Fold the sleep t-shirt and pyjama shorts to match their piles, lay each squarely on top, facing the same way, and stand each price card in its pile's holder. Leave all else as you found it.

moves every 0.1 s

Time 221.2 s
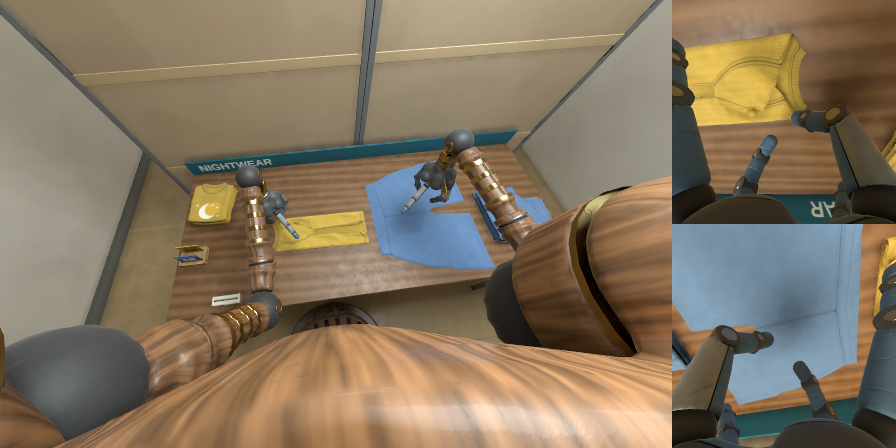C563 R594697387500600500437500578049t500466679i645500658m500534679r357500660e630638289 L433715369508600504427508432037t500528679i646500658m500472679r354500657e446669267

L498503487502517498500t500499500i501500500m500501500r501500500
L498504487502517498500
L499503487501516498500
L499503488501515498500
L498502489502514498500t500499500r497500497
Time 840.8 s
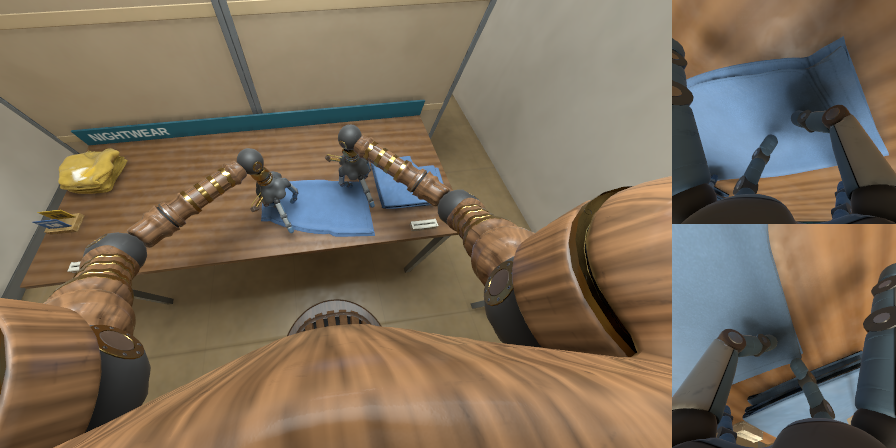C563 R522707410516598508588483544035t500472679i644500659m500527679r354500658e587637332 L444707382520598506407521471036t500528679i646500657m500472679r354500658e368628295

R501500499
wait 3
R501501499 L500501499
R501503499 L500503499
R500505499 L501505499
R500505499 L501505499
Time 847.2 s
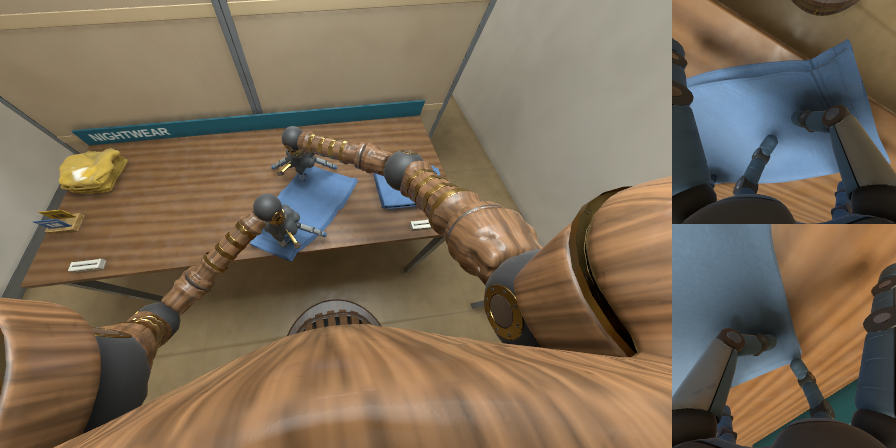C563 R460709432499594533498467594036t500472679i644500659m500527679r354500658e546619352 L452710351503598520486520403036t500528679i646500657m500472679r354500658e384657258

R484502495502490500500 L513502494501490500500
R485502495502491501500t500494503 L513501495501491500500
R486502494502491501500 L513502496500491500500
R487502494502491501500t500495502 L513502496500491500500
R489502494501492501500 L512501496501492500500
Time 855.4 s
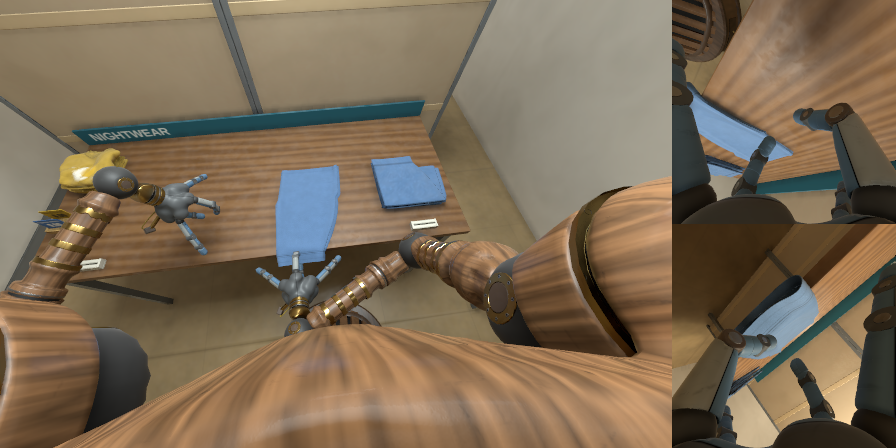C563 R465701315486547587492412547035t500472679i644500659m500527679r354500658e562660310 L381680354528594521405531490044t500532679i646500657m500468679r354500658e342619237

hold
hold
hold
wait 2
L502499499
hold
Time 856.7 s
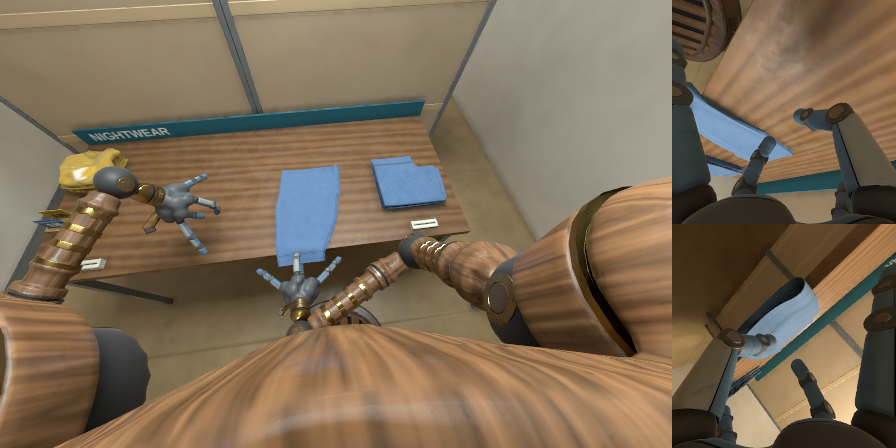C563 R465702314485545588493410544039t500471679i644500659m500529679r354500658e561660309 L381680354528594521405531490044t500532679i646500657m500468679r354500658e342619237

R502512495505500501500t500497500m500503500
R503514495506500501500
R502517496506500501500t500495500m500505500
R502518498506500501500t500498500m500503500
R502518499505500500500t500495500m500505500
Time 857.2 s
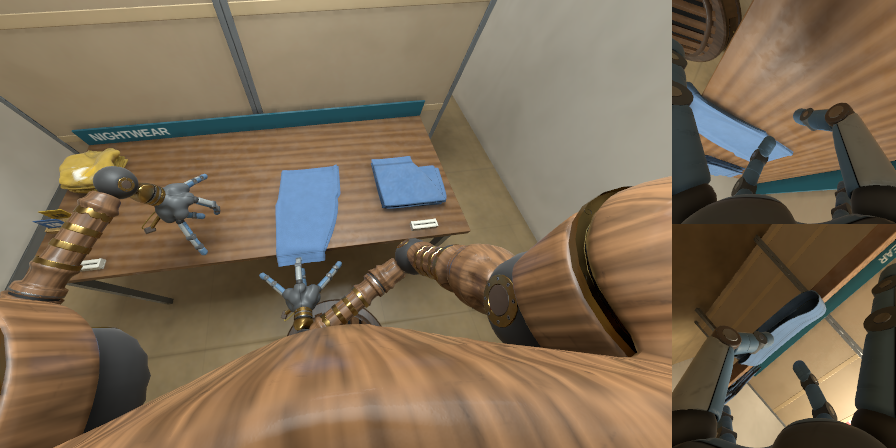C563 R466711312485534593495406534048t500466679i644500659m500534679r354500658e559662306 L381680354528594521405531490044t500532679i646500657m500468679r354500658e342619237

R501517499503499500500t500498500m500503500
R501515499502499501500t500496500m500504500
R501512500502500501500
R501509501t500497500m500503500
R500507501
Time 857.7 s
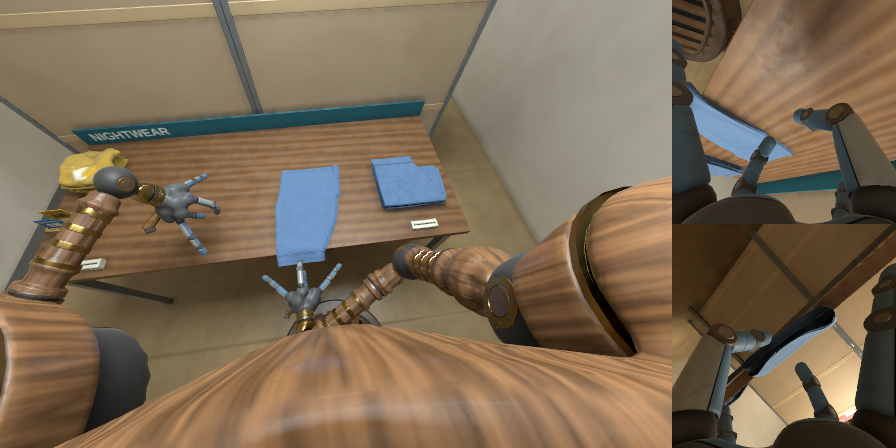C563 R466718313484529594496404529057t500461679i644500659m500538679r354500658e557664303 L381680354528594521405531490044t500532679i646500657m500468679r354500658e342619237

R500504502501500500500
R500500504
R500499507501500500500
R500499510501500500500t500501500i502500498m500498500
R499500513502500501500i503500497m500499500
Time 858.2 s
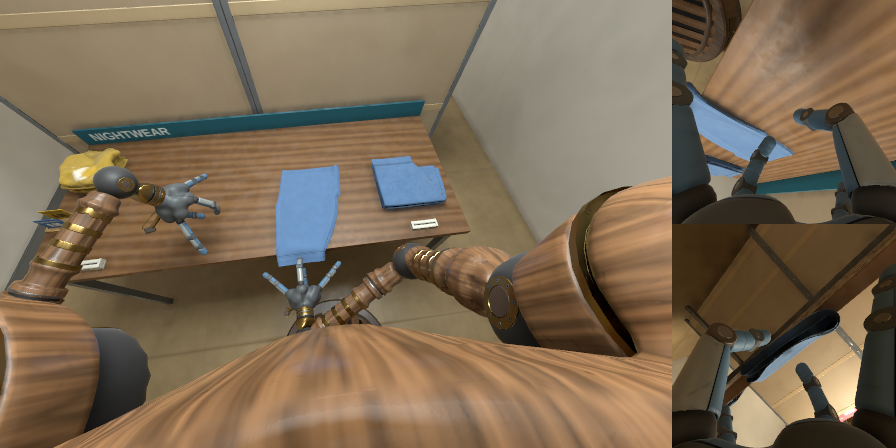C563 R465719316485527595495404527059t500460679i644500659m500539679r354500658e557663303 L381680354528594521405531490044t500532679i646500657m500468679r354500658e342619237

R499500514502500501500
R499499513502500500500
R499498511502500500500
R499499508
R500500505501499500500
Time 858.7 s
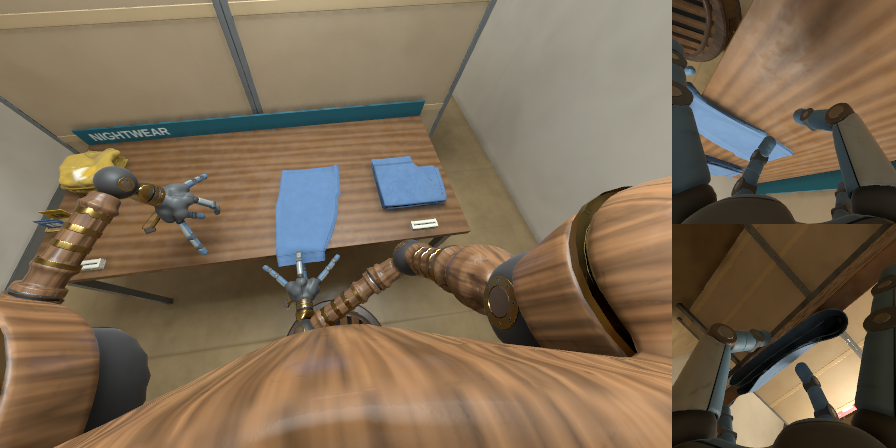C563 R464719323485524596496403524057t500461679i644500659m500539679r354500658e557662305 L381680354528594521405531490044t500532679i646500657m500468679r354500658e342619237

hold
R501499500
hold
hold
R501499499t500502500i502500498m500498500
R501498499t500505498i501500499m500493497r502500501
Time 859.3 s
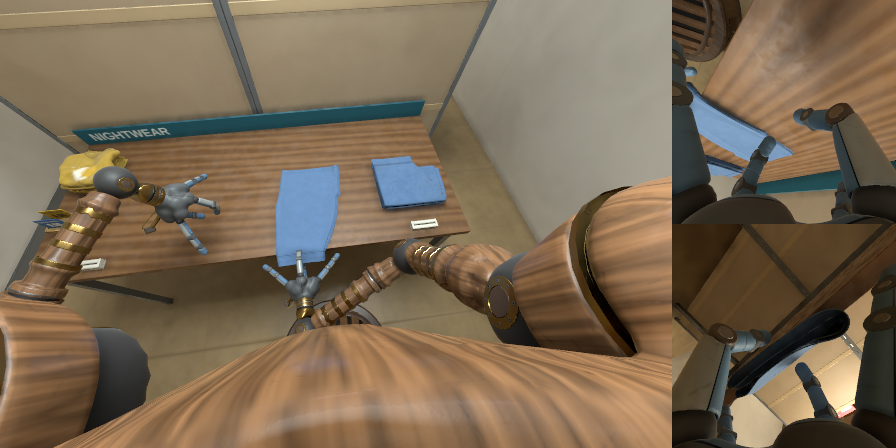C563 R464719324484524596496403523057t500462679i644500660m500538679r354500658e557662306 L381680354528594521405531490044t500532679i646500657m500468679r354500658e342619237

R501497499t500502500i502500498m500498500r500499500
R501497499t500503499m500496499r500499500
R501497499t500510496i500500499m500486494r504500504
R501497499t500503501i503500497m500497501r500501500
R501497499t500501502m500499502
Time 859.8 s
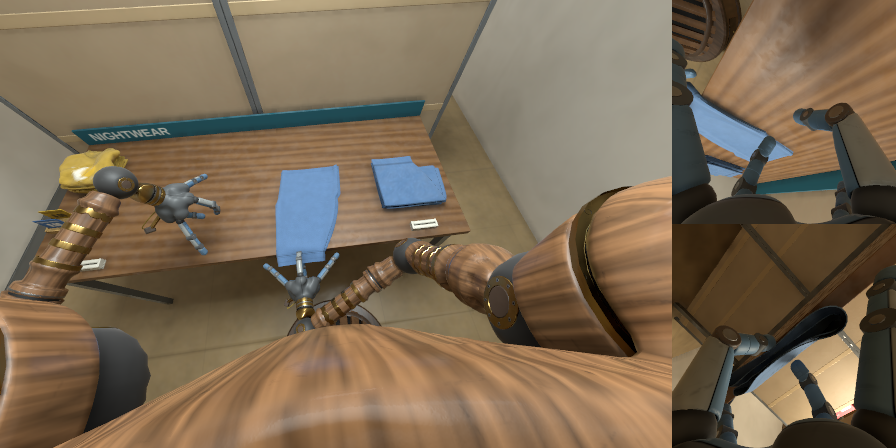C563 R464718324484524596496403523036t500471676i640500663m500527675r357500660e557662307 L381680354528594521405531490044t500532679i646500657m500468679r354500658e342619237

R501497500t500499503m500503504
R501497500499500500500t500503500m500498501
R501497499t500507497i503500497m500491496r502500502
Rt500515493i499500500m500478489r507500506
R501498499t500503501i505500496m500497501r499500499
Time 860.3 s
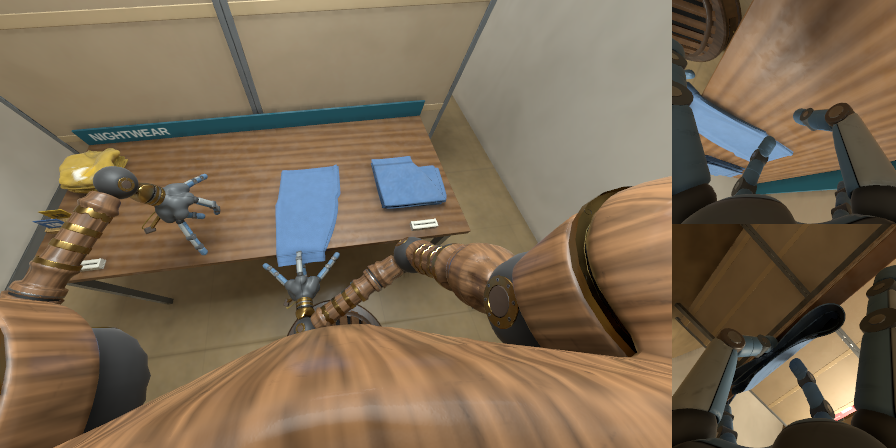C563 R464717324484525596496403524025t500476676i640500663m500521675r357500660e558661307 L381680354528594521405531490044t500532679i646500657m500468679r354500658e342619237

R501497499
R501497499t500497504m500506506
R501497499499501500500t500503501m500500502
R501497499t500509496i500500499m500488494r504500503
R501497499t500502500i502500498m500498500r500499500
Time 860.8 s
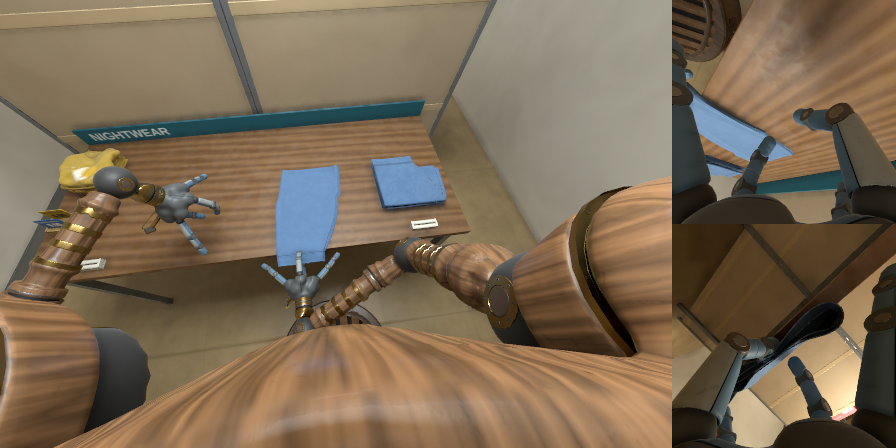C563 R464716323485526595496403525021t500480678i644500660m500520678r355500658e558661307 L381680354528594521405531490044t500532679i646500657m500468679r354500658e342619237

R501497499t500503501m500497501r499500499
R501497499499500500500
R501497499t500504501m500497501
R501497499499500500500t500503498i503500497m500496498
R501497499t500510494i499500500m500485492r505500505
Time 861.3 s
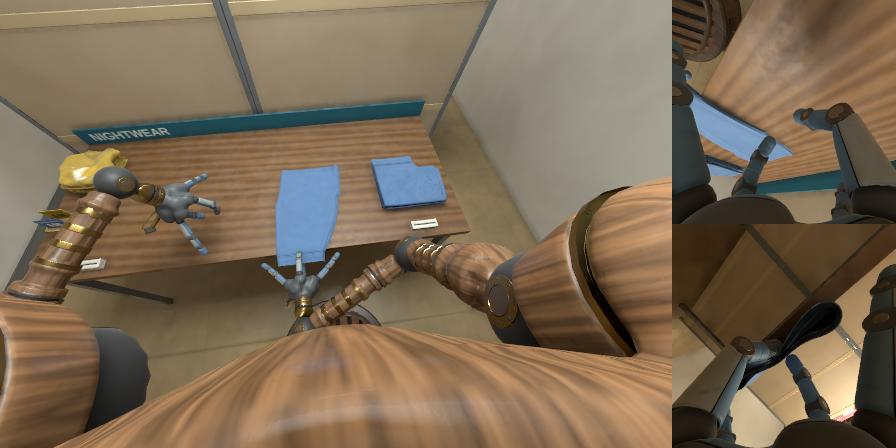C563 R464714323485527595495404527013t500484679i643500660m500516679r354500657e558661308 L381680354528594521405531490044t500532679i646500657m500468679r354500658e342619237

R501497499499500500500t500504500i503500497m500496500r500500501
R501497499498500500500t500507496i503500498m500490494r503500502
R501497499498500500500t500516490i501500499m500477484r504500503
R501497500498500500500t500526482i496500503m500464471r507500506
Ri492500506r506500505
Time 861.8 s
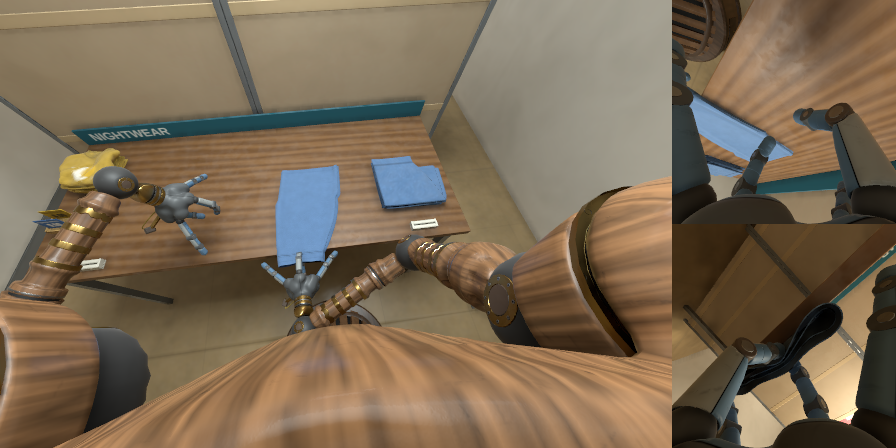C563 R464713323485530594495405530002t500489676i641500662m500511676r363500665e559661309 L381680354528594521405531490044t500532679i646500657m500468679r354500658e342619236

R501499499i492500506r505500504
Ri492500506r505500504
Ri492500505r505500503
Ri492500505
Ri493500504
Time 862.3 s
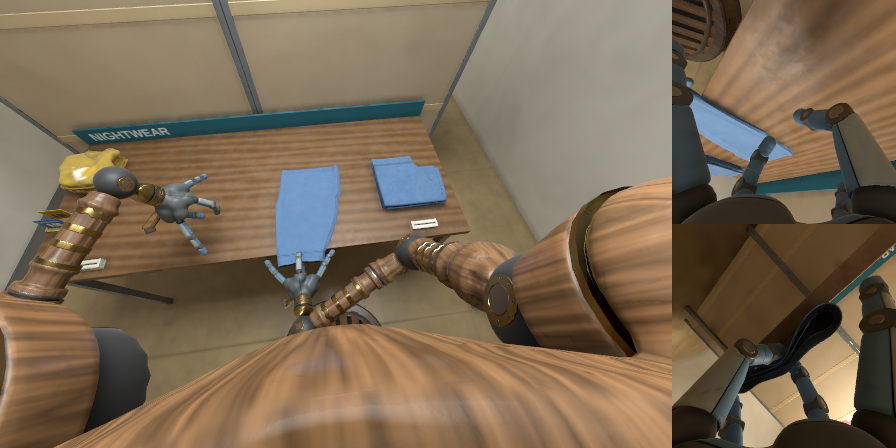C563 R464713323485531594495405530002t500490676i628500671m500511677r374500673e559661309 L381680354528594521405531490044t500532679i646500657m500468679r354500658e342619236

Ri493500504r497500498
Ri494500503
Ri495500503
Ri496500502
Ri496500502
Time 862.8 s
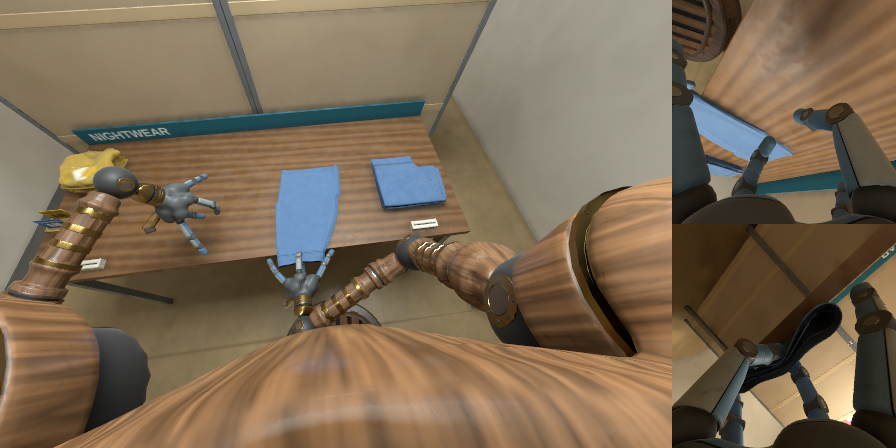C563 R464713323485531594495405530002t500490676i620500676m500511677r374500673e559661309 L381680354528594521405531490044t500532679i646500657m500468679r354500658e342619236

R501498499499500500500i498500501
R501496499497500500500i498500500
R501495500496500499500
R501494500495500499500i498500500
R501494500494500499500
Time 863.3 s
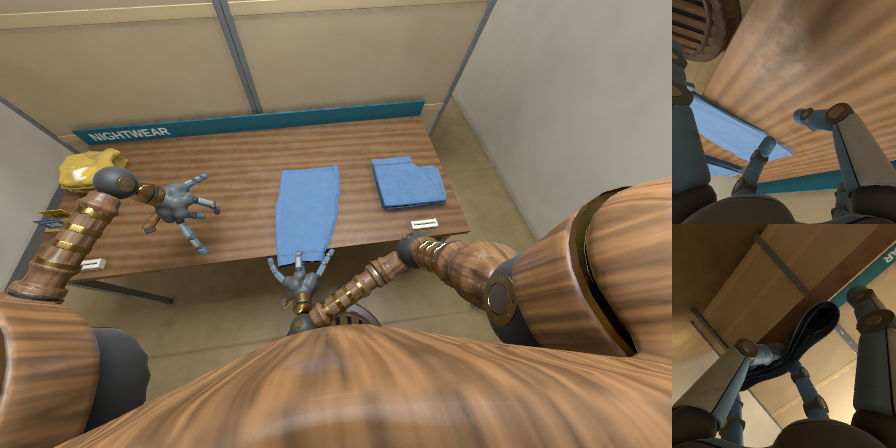C563 R464712323485536592494407536002t500490677i616500676m500511677r374500673e561660310 L381680354528594521405531490044t500532679i646500657m500468679r354500658e342619236

R501493500494500499500r497500498
R501492501494500500500
R501492501493500499500
R501491502491500499500
R501489502490500499500
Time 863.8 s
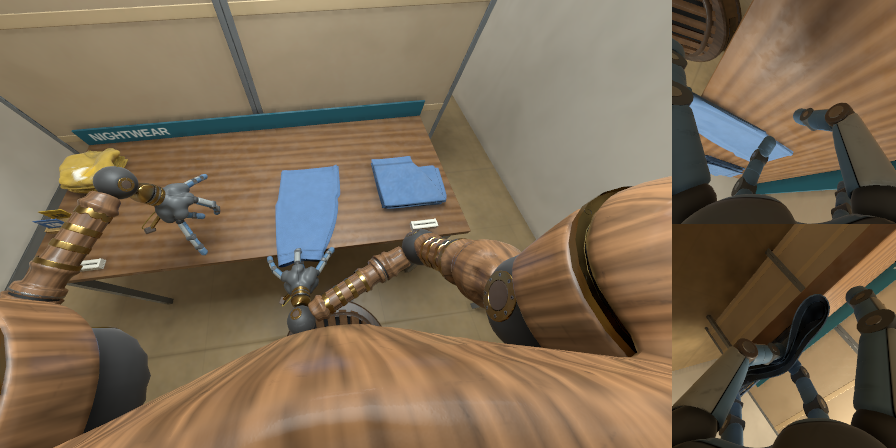C563 R464708324486549586492413549002t500489677i616500677m500511676r374500673e565658312 L381680354528594521405531490044t500532679i646500657m500468679r354500658e342619236

R501488502489500498500
R500488503489500498500
R500488504488500498500
R500487505486500498500e505498502
R500485506485500498500
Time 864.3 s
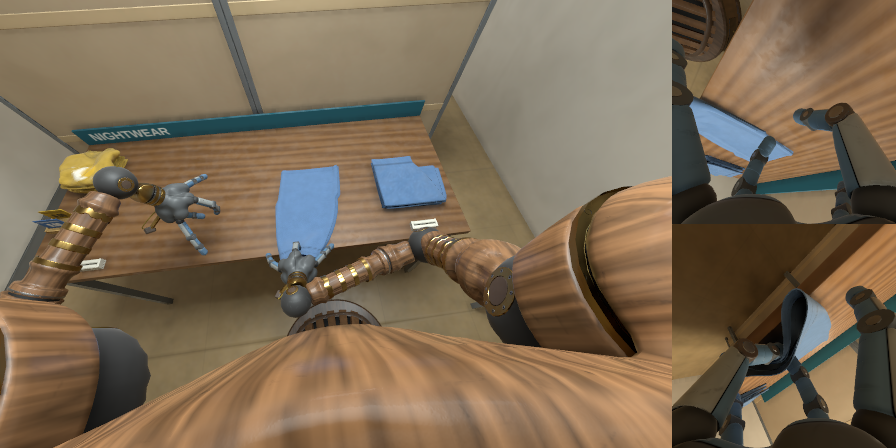C563 R464702326488569572489427568001t500489677i616500677m500510676r374500673e569657314 L381680354528594521405531490044t500532679i646500657m500468679r354500658e342619236

R499484507485500498500
R499483508484501497500
R499482510484501497500
R499481513484500498500
R499479516484500498500m500466473e488501501
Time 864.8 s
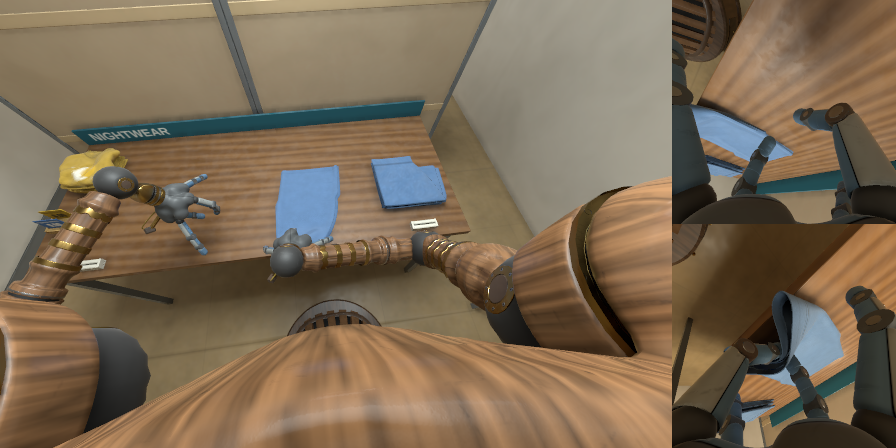C563 R463694331492588547486452587001t500489677i616500677m500510676r374500673e568659311 L381680354528594521405531490044t500532679i646500657m500468679r354500658e342619236

R498478518484500498500e483498505
R497479520485500497500e480495510
R497481522485500497500e480491516
R498482523486500498500e485483528
R498483524487500499500e490477535
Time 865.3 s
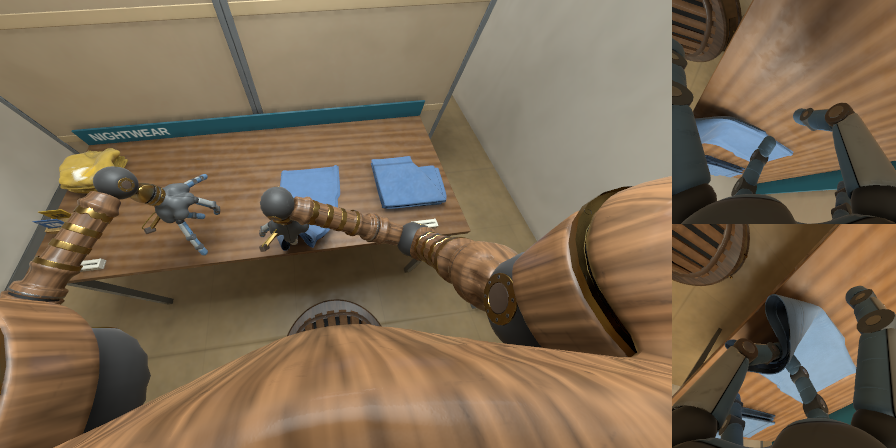C563 R461684341497598519484481597001t500489677i616500677m500510676r374500673e559655319 L381680354528594521405531490044t500532679i646500657m500468679r354500658e342619236

R497485525488500499500t500525482e491476533
R497487525489500499500e493473533
R497489526490500499500e497468537
R497491526491500499500e498466536
R497492526492501499500e497467531
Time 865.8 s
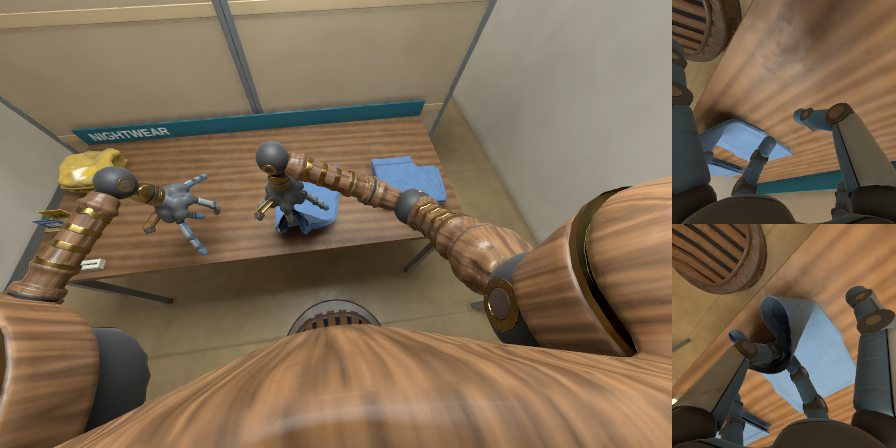C563 R459677355501600499483501599001t500488677i616500677m500509676r374500673e556639338 L381680353528594521405531490044t500532679i646500657m500468679r354500658e342619236

R498492524493501499500e497469526
R498493522494500500500e498471523
R498495519495500500500e498473521
R499495517495500500500e497474519
R499495516496500500500e497474517
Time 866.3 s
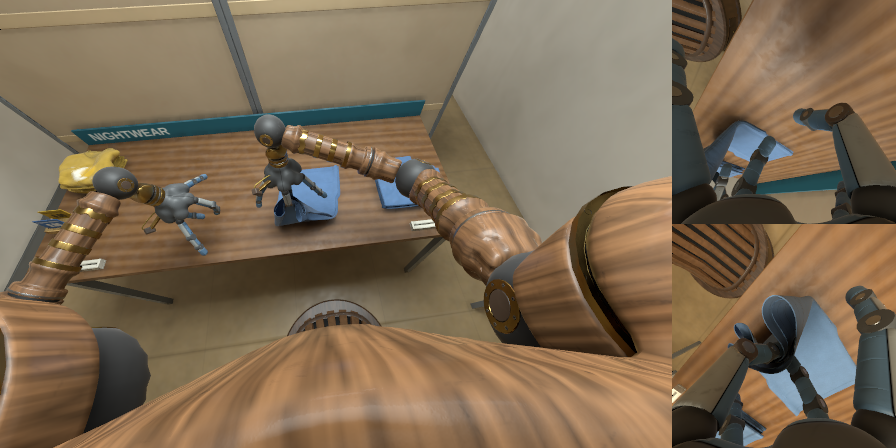C563 R457674366503599487484513598001t500488677i616500677m500509676r374500673e555623350 L381680353528594521405531490044t500532679i646500657m500468679r354500658e342619236

R499496515496500500500e496474516
R500497510e496481511
R501498504
hold
hold
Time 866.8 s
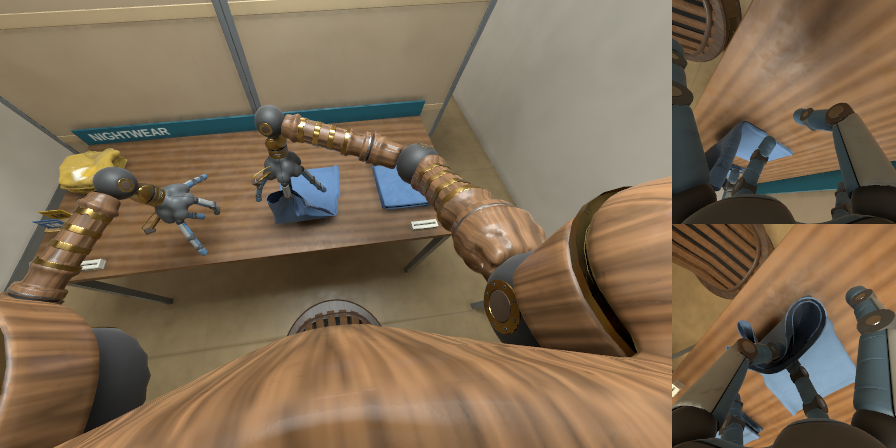C563 R457674371503599483484517597001t500488677i616500677m500509676r374500673e555616355 L381680353528594521405531490044t500532679i646500657m500468679r354500658e342619235

hold
hold
hold
hold
hold
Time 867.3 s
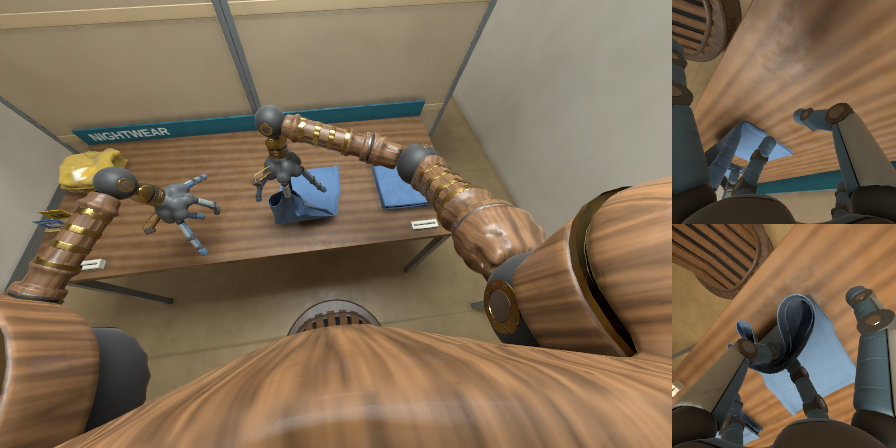C563 R457674371503599483484517597001t500488677i616500677m500509676r374500673e555616355 L381680353528594521405531490044t500532679i646500657m500468679r354500658e342619235

hold
hold
hold
hold
hold
R502499498 B501500500
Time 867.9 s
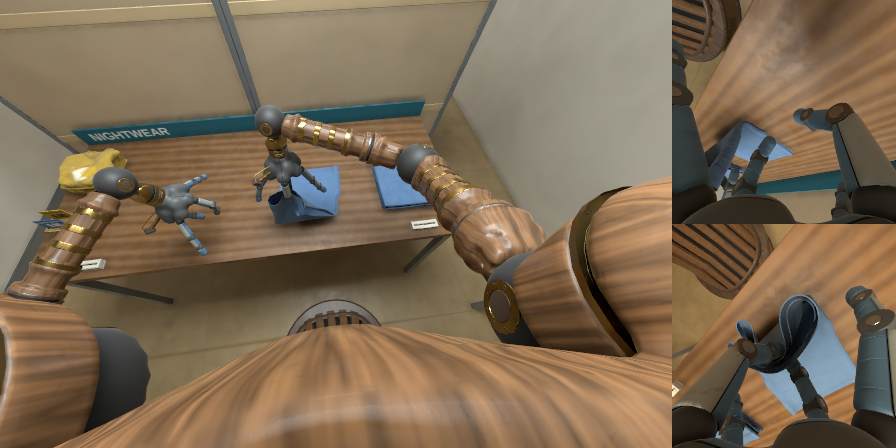C563 R457674371503599483484517597001t500488677i616500677m500509676r374500673e555616355 L381680353528594521405531490044t500532679i646500657m500468679r354500658e342619235

R502499497 B502500500
R502499496 B504501500
R502499495499500500500 B505501500
R503499494 B506501500
R503499493 B506501500
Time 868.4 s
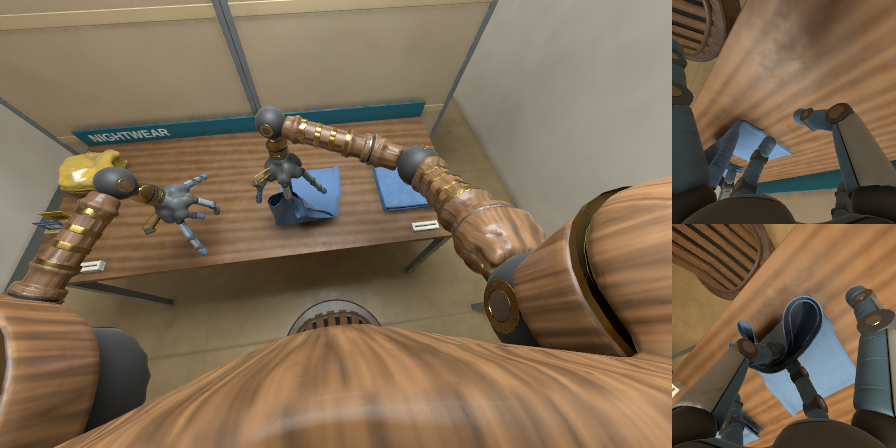C563 R457674369503598482484518597001t500488677i616500677m500509676r374500673e556617354 L381680353528594521405531490044t500532679i646500657m500468679r354500658e342619236

R504499491 B508501500
R504499490 B509501500
R504499490 B510501500
R504499489 B510501500
R505499488 B511501500
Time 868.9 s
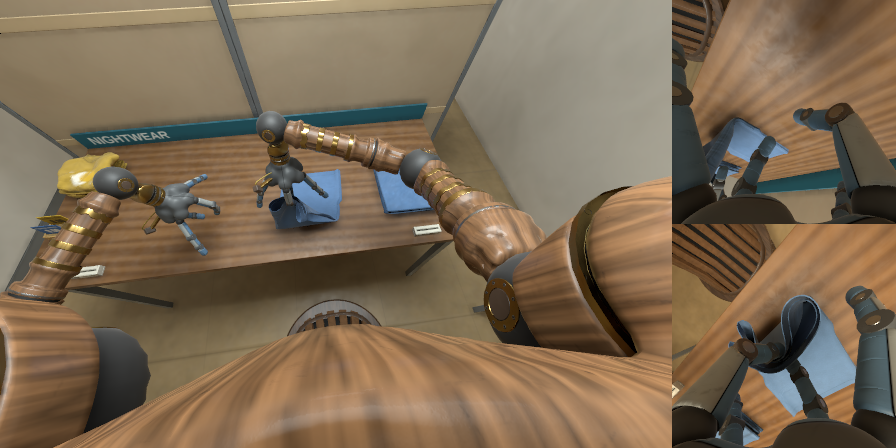C563 R459674364502598483484518597001t500488677i616500677m500509676r374500673e558619353 L381680353528594521405531490044t500532679i646500657m500468679r354500658e342619236

R505499487 B513501499
R505499486e503502499 B514502499
R505500487e503501500 B514502500
R505499486 B514502500
R506499484 B515502500
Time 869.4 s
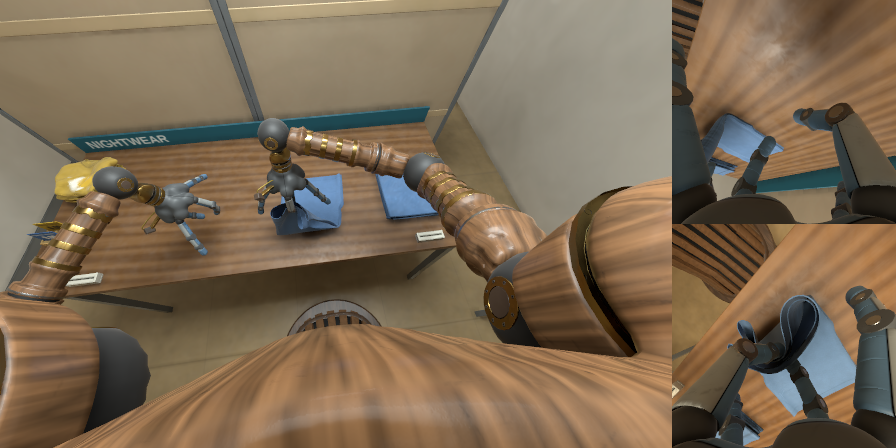C563 R461673356503598483484518597001t500488677i616500677m500509676r374500673e561621351 L381680353528594521405531490044t500532679i646500657m500468679r354500658e342619235

R506499484 B515502500
R506499484 B516502500
R506499484 B516502500
R506499484 B516502500
R506499484 B516502499
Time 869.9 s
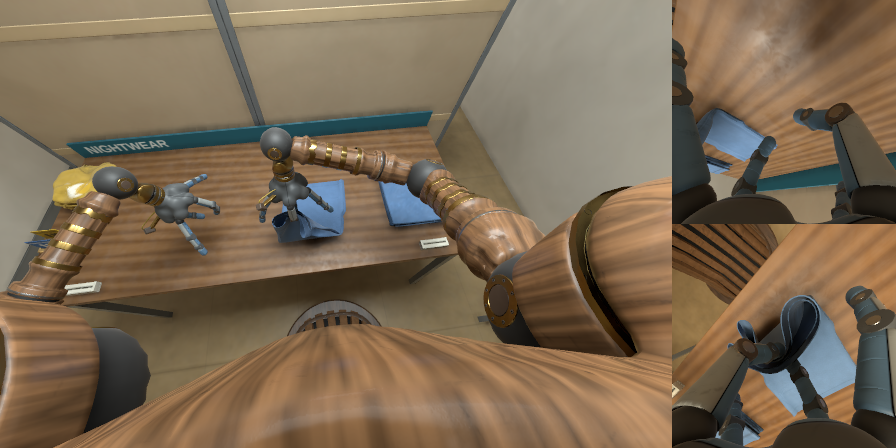C563 R464673348502598483484517597001t500488677i616500677m500509676r374500673e564625349 L381680353528594521405531490044t500532679i646500657m500468679r354500658e342619236

R506499483 B517502499
R506499483e503502498 B517502500
R506499483 B517502500
R506499484 B516502500
R506500483 B516502500
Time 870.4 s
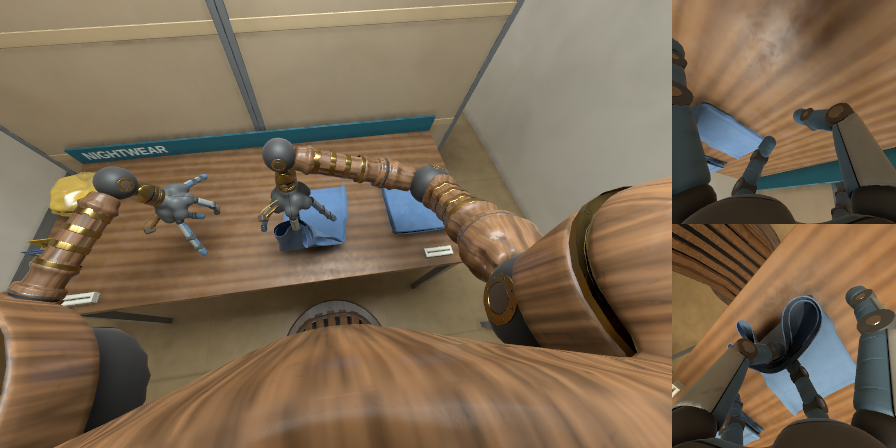C563 R466673339502598483484517597001t500488677i616500677m500509676r374500673e566628346 L381680353528594521405531490044t500532679i646500657m500468679r354500658e342619236

R506499484 B516502500
R505499485 B515502500
R505499485 B514502500
R505499485 B514502499
R505499486 B514502499
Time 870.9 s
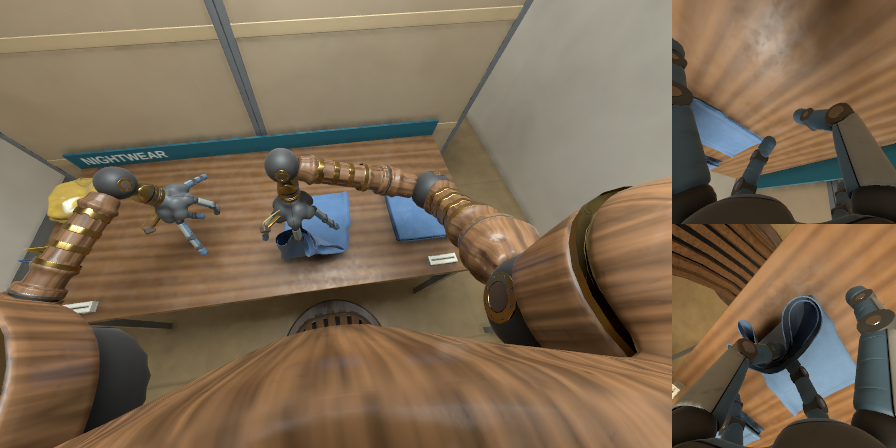C563 R469673331502598483484517597001t500488677i616500677m500509676r374500673e568631344 L381680353528594521405531490044t500532679i646500657m500468679r354500658e342619236

R505500487e502501499 B513501500
R505499488 B512501500
R505498489 B512502500
R505499489 B511502500
R503500489 B509501500
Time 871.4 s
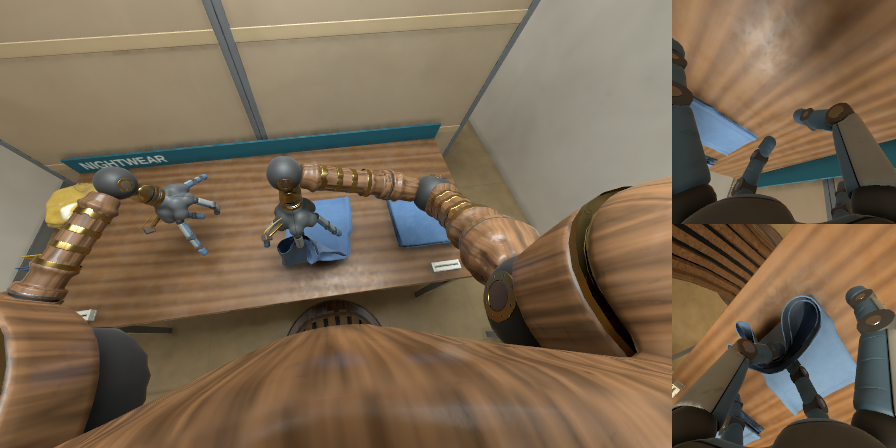C563 R471673325502598483484518597001t500488677i616500677m500509676r374500673e569633342 L381680353528594521405531490044t500532679i646500657m500468679r354500658e342619236

R503500491 B508501500
R504499492 B508501500
R504498493 B507501500
R503499495 B505500500
R502500496 B504500500
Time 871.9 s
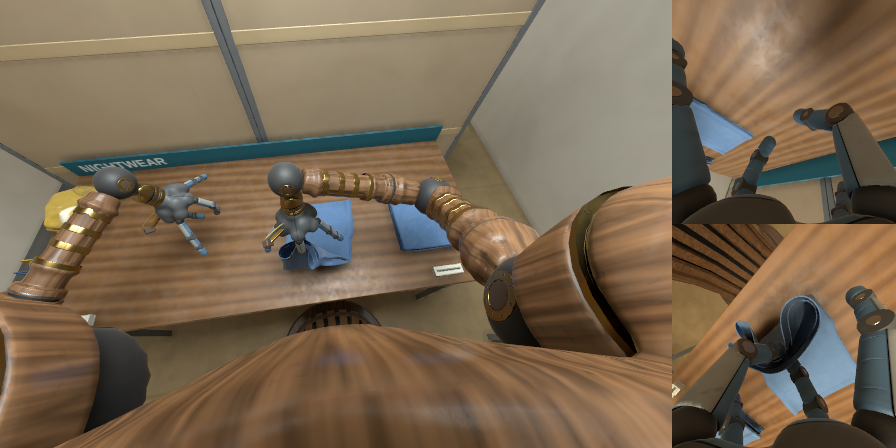C563 R472673321503598483484518597001t500488677i616500677m500509676r374500673e570634341 L381680353528594521405531490044t500532679i646500657m500468679r354500658e342619236

R502499496 B503500500
R502499497
R501499498
hold
hold
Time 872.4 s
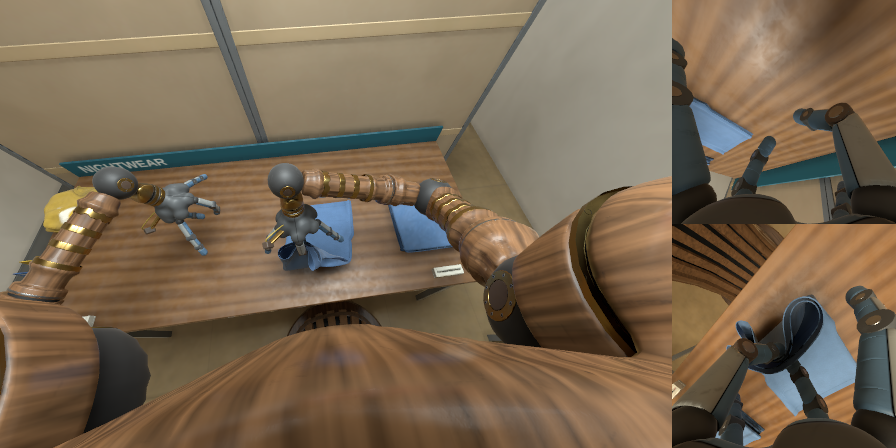C563 R472673320503598483484518597001t500488677i616500677m500509676r374500673e569634341 L381680353528594521405531490044t500532679i646500657m500468679r354500658e342619236

hold
hold
R500499504e500494505
R499499508499500500500e500487511
R499500511498500500500e501481515
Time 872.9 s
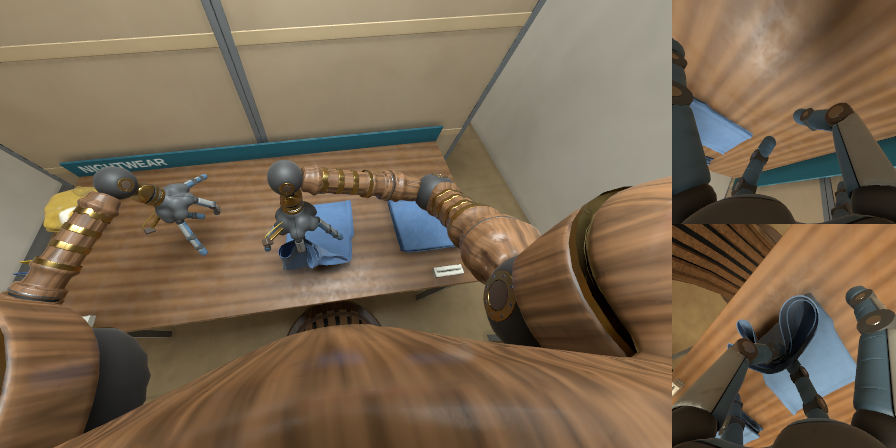C563 R471674323503598482484519597001t500488677i616500677m500509676r374500673e570632343 L381680354528594521405531490044t500532679i646500657m500468679r354500658e342619236

R498501514498500500500e502477518
R498501517498500500500e501474519
R497501519498500500500e500472519
R496502523497500500500e498473517
R495503526497500500500e496482511
